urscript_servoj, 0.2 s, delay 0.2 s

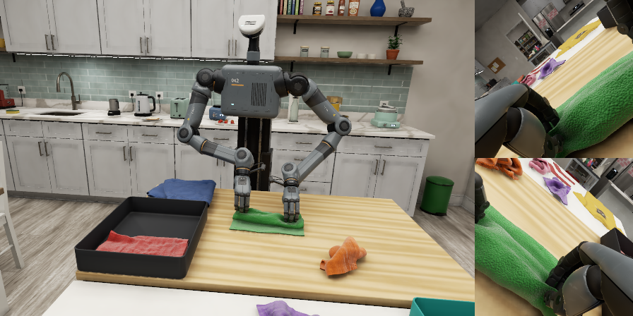R joints 18 20 -74 96 -11 -70 76, 407 55 834, -4 -1 -100, 99 15 -4, 4, tips 18 40 122, 25 60 124, 6 61 125, -13 55 121. L joints -10 52 -56 101 -51 -48 111, 397 237 808, 29 6 -95, -94 -14 -30, 10, tips 18 -38 121, 25 -64 124, 6 -65 124, -14 -62 121. Torso joints 800. Base. Camera 1534 261 1388, -94 -20 -28, -22 97 3
servoj([0.3154, 0.3443, -1.2990, 1.6702, -0.1995, -1.2255, 1.3273]) # right
rq_move(245) # right
set_thumb([0.018, 0.040, 0.122]) # right
set_index([0.025, 0.060, 0.124]) # right
set_middle([0.006, 0.061, 0.125]) # right
set_ring([-0.013, 0.055, 0.121]) # right
servoj([-0.1784, 0.9119, -0.9735, 1.7588, -0.8866, -0.8337, 1.9366]) # left
rq_move(228) # left
set_thumb([0.018, -0.038, 0.121]) # left
set_index([0.025, -0.064, 0.124]) # left
set_middle([0.006, -0.065, 0.124]) # left
set_ring([-0.014, -0.062, 0.121]) # left
set_torso([0.800])
set_base([0.000, 0.000, 0.0000])

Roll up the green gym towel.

servoj([0.3179, 0.3421, -1.2957, 1.6705, -0.1892, -1.2289, 1.3215]) # right
rq_move(255) # right
set_thumb([0.019, 0.052, 0.117]) # right
set_index([0.024, 0.051, 0.121]) # right
set_middle([0.006, 0.055, 0.122]) # right
set_ring([-0.014, 0.056, 0.121]) # right
servoj([-0.1756, 0.9160, -0.9751, 1.7654, -0.8560, -0.8304, 1.9176]) # left
rq_move(255) # left
set_thumb([0.018, -0.049, 0.117]) # left
set_index([0.024, -0.054, 0.121]) # left
set_middle([0.006, -0.059, 0.123]) # left
set_ring([-0.014, -0.059, 0.121]) # left
set_base([0.000, 0.000, 0.0002])
